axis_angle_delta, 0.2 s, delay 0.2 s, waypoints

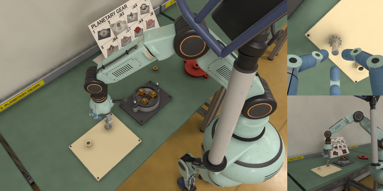R 302 469 108, 0 0 -100, -53 85 0, 27, tips 0 -21 146, 19 10 147, -19 10 146. Base. Camera -216 601 969, 49 -31 -81, -54 -84 -1

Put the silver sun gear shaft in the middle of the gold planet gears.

position: -0.1 -0.1 -2.5; rotation: 0.89 0.42 -0.17 0.2; gripper: 2.5; thumb: 0.0 0.0 0.0; index: 0.0 0.0 0.0; middle: 0.0 0.0 0.0
base: 0.0 0.0 0.0
